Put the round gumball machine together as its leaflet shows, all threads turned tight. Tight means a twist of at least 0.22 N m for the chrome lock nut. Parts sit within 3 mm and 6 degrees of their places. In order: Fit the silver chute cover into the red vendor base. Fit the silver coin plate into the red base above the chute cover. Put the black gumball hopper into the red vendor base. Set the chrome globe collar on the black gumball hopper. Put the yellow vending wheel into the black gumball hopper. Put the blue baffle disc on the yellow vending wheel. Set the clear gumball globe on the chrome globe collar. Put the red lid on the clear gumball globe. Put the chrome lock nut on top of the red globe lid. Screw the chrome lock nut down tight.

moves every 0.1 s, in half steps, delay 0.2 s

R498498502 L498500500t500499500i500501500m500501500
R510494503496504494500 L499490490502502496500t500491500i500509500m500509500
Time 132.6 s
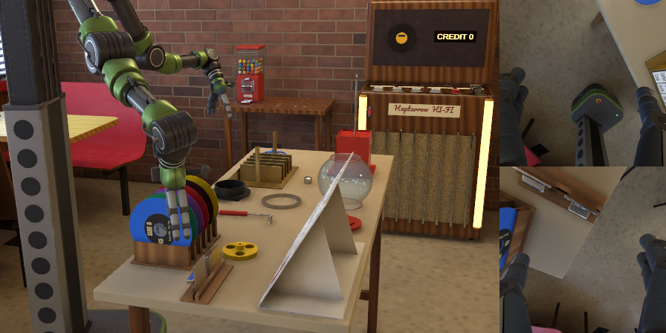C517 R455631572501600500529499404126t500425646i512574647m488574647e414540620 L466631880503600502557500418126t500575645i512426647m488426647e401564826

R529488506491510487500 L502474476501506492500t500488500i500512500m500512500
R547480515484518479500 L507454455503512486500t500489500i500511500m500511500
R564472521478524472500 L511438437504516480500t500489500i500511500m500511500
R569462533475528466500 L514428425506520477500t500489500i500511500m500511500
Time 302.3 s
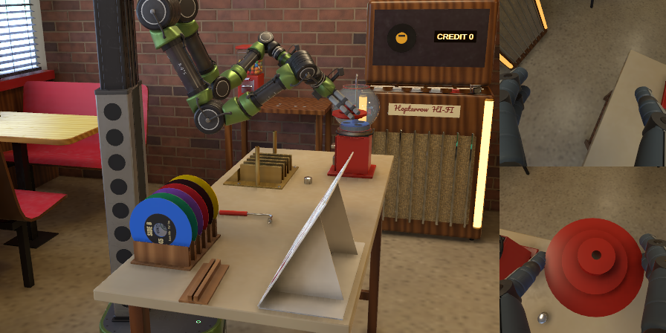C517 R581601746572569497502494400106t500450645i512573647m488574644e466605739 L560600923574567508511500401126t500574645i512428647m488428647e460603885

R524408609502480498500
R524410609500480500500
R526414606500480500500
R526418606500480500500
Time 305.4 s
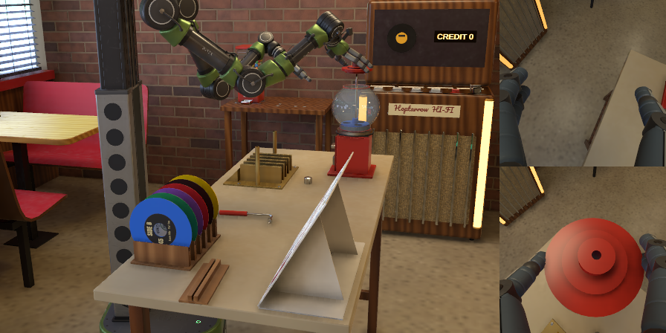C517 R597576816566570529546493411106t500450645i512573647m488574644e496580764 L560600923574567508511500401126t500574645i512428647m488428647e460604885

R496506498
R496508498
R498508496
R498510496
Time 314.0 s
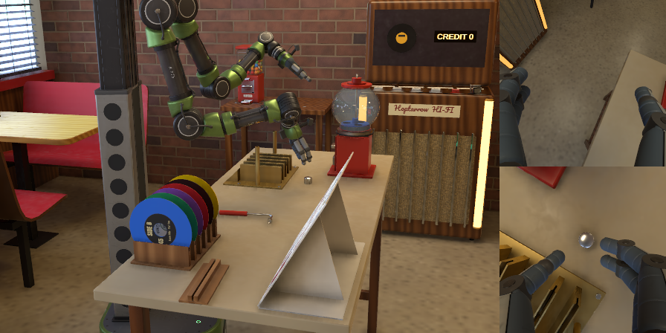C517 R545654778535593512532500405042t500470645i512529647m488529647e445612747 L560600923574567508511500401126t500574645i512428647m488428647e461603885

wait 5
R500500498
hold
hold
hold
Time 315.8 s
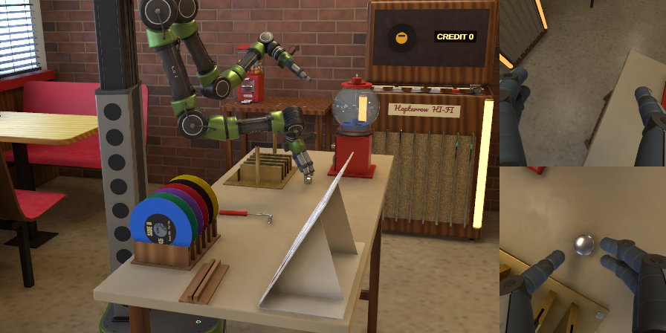C517 R548666778532594511532500405042t500470645i512529647m488529647e449611748 L560600923574567508511500401126t500574645i512428647m488428647e461603885

hold
hold
hold
hold
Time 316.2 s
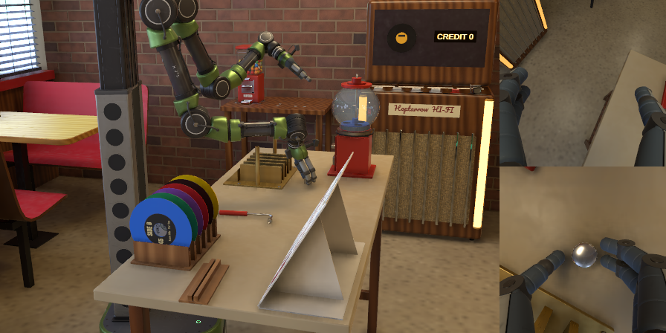C517 R550672779532594511532500405042t500470645i512529647m488529647e452610748 L560600923574567508511500401126t500574645i512428647m488428647e460603885

Rt500504500i500496500m500496500
Rt500512500i500488500m500488500
Rt500512500i500488500m500488500
Rt500512500i500488500m500488500
Rt500502499i500498499m500498499
R498500498t500506497i500496498m500495498
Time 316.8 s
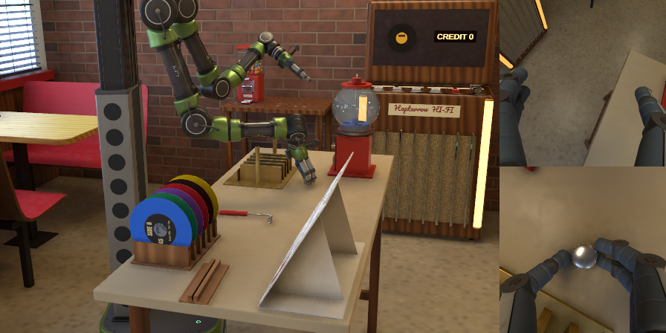C517 R550672779532594511532500405025t500479646i512520647m488521647e452610748 L560600923574567508511500401126t500574645i512428647m488428647e460603885

Rt500512494i500492496m500491496
Rt500514494i500490496m500490496
Rt500514495i500489496m500488496
Rt500513496
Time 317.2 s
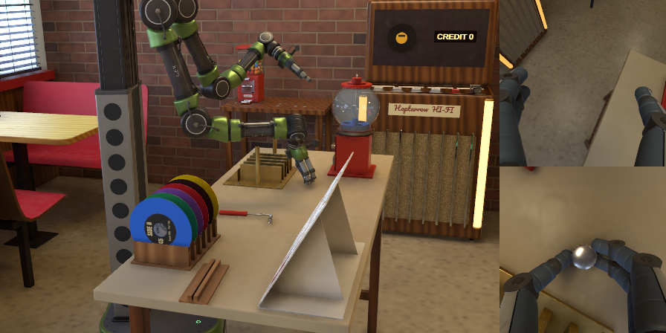C517 R550672779532594511532500405021t500481645i512519646m488519647e452610748 L560600923574567508511500401126t500574645i512428647m488428647e460603885

Rt500512496
hold
hold
R498480498
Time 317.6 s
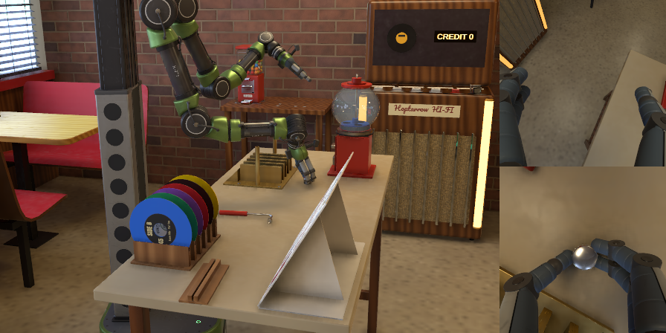C517 R550672779532594511532500405020t500482644i512518646m488519646e452610748 L560600923574567508511500401126t500574645i512428647m488428647e460603885

R498458498
R500430502500502500500
R502410506
R507392516502506502500
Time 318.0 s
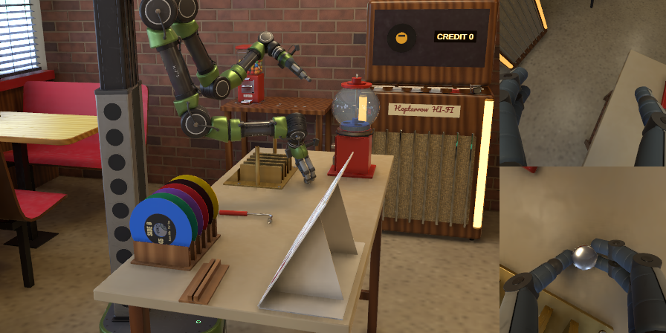C517 R550670779532594511532500405020t500482644i512518646m488519646e451611748 L560600923574567508511500401126t500574645i512428647m488428647e460603885

R512378521502508502500
R516366529502510502500
R518360533502512502500
R521358535502512504500
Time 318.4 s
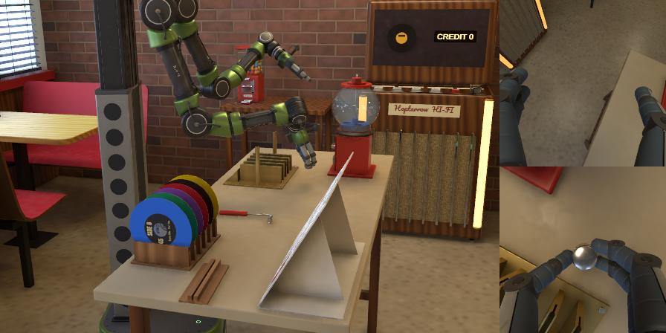C517 R551655781532594511530501405020t500482644i512518646m488519646e452610748 L560600923574567508511500401126t500574645i512428647m488428647e460603885

R523358536502512504500
R527358538502512504500
R529360540502510502500
R531364540500510502500
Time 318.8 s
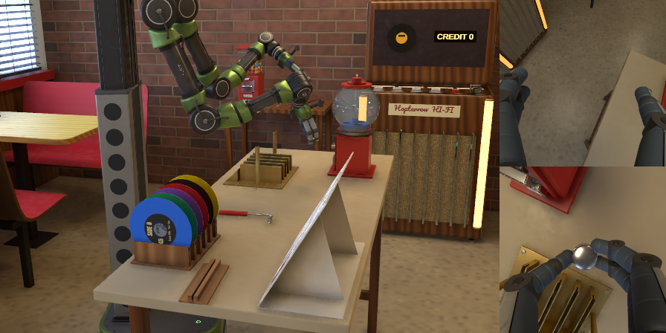C517 R554634787531595509524502403020t500482644i512518646m488519646e459608751 L560600923574567508511500401126t500574645i512428647m488428647e460603885

R535366539500510502500
R539372539500510502500
R543374539500510502500
R547380541498508502500
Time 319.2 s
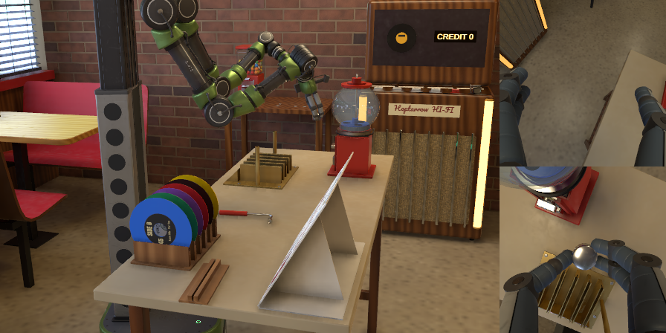C517 R560610794530595508517502402020t500482644i512518646m488519646e474600756 L560600923574567508511500401126t500574645i512428647m488428647e460603885

R551382538498506502500
R557390536496504502500
R561394534
R565402531496502500500
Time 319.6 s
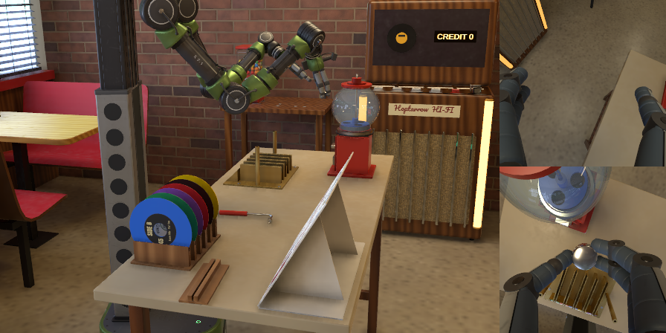C517 R566594800529595506514502401020t500482644i512518646m488519646e485592761 L560600923574567508511500401126t500574645i512428647m488428647e460604885

R566408529496500500500
R570418527496496502500
R572428525496492502500
R574444523496488502500
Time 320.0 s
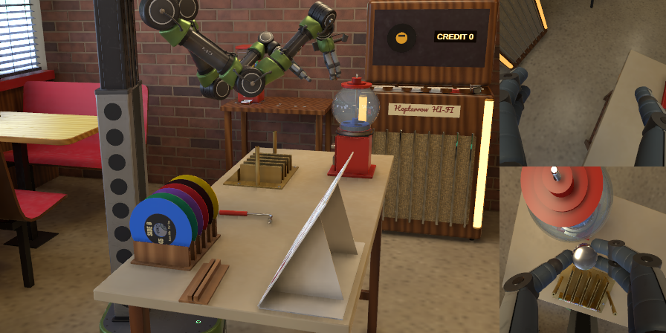C517 R577579805528596503512500401020t500482644i512518646m488519646e497578766 L560600923574567508511500401126t500574645i512428647m488428647e460604885

R576460522496482502500
R572484523498476504500
R564504521498474506500
R545528517500476504500
